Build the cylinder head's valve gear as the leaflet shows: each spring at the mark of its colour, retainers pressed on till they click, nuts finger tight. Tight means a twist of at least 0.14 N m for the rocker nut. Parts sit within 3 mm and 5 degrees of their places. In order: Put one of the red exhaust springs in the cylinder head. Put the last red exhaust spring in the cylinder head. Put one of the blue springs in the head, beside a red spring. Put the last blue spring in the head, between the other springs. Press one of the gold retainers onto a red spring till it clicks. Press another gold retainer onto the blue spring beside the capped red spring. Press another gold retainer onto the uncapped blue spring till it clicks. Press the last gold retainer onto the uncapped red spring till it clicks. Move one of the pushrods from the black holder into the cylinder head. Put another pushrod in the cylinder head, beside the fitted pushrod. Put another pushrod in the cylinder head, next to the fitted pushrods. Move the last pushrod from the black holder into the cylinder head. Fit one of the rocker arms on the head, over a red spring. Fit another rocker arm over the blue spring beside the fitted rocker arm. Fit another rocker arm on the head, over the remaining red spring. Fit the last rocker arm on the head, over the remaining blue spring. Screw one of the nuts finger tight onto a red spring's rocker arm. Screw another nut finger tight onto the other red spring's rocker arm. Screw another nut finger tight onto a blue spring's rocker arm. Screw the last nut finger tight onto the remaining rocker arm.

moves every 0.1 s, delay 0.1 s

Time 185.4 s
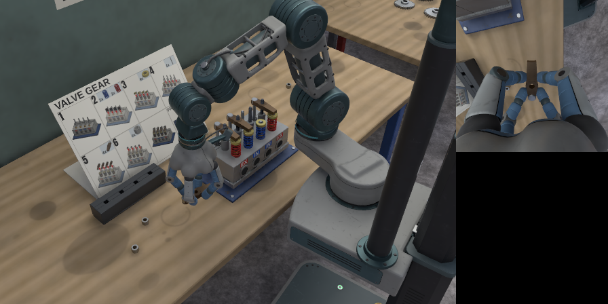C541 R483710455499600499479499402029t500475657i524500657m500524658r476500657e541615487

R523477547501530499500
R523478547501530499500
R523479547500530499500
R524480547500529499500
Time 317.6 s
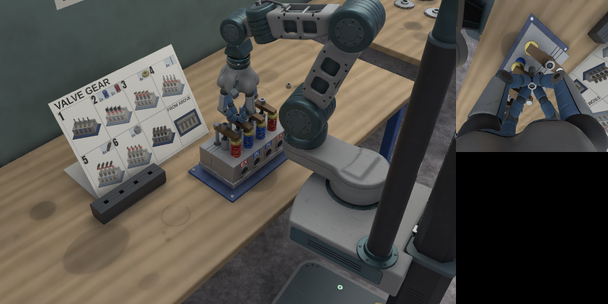C541 R508699514500600500456500590014t500484656i516500657m500517657r484500657e567615478

R499499500500557500500
R500499500500557500500
R500499501501558500500
R500499501501558500500
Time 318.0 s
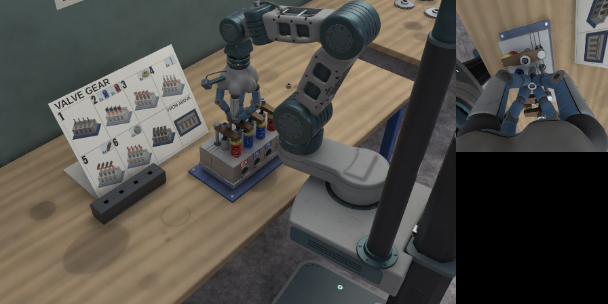C541 R508699514500600500530500595014t500484656i516500657m500517657r484500657e563615472

R500499500500557500500
R500499500500557500500
R500499500500557500500
R500499500500557500500
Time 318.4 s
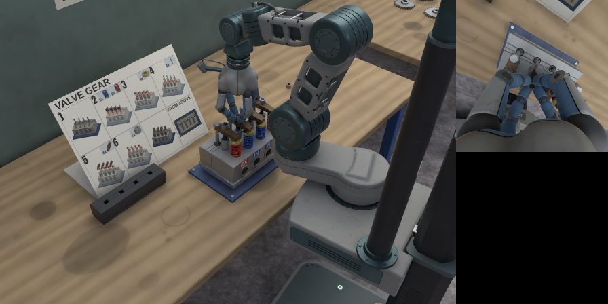C541 R508700514500600500596500529014t500484656i516500657m500517657r484500657e556614465

R500499500500556500500
R500498500501548500500
R500498500501537500500
R500499500500520500500
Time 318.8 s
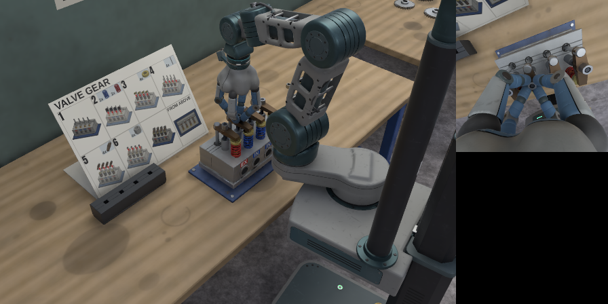C541 R508700514500600500591500459014t500484656i516500657m500517657r484500657e552613461

R500499500500506500500
hold
R500498500500500500500
hold
Rt500506497i489500494m500490495r511500494
R500499500500497500500t500502499i496500498m500497498r504500498
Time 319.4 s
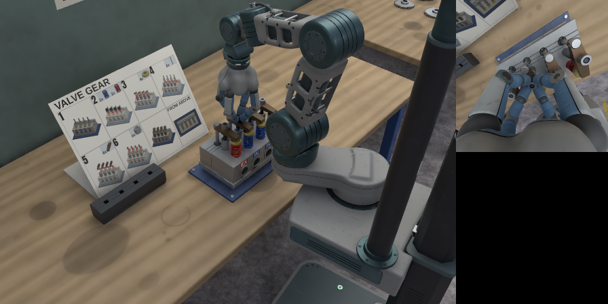C541 R508700514500600500588500453014t500484656i516500657m500517657r484500657e552613461

R500499500500492500500t500499500i501500500m500501500r499500500e504501503
R500499500500484500500t500497500i503500500m500503500r497500500
R500499500500474500500t500497500i503500500m500503500r497500500
R500499500500461500500
